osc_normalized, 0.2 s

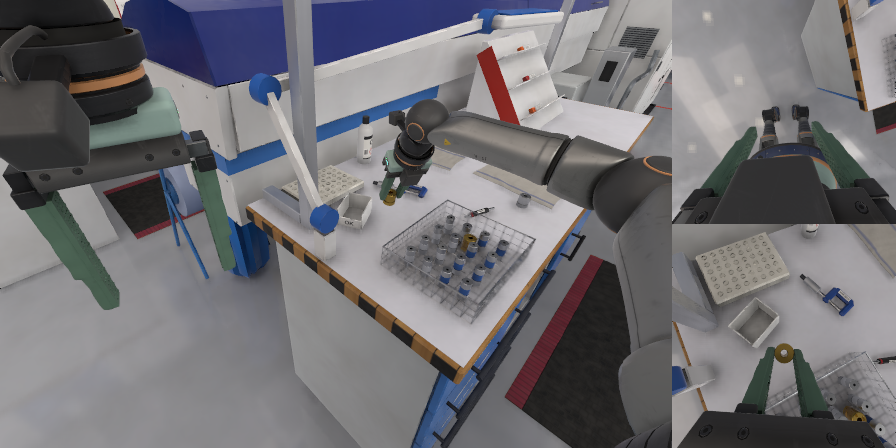R 604 -433 106, 45 -13 -88, -27 -96 1, 26. L 348 -5 297, 0 0 -100, 0 -100 0, 80. Camera 117 -40 492, 70 -37 -61, -46 -89 0

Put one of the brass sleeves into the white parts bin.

[0.258, 0.121, -0.007, -0.002, -0.066, 0.413, 1.00, 0.000, 0.000, 0.000, 0.000, 0.000, 0.000, -1.00]
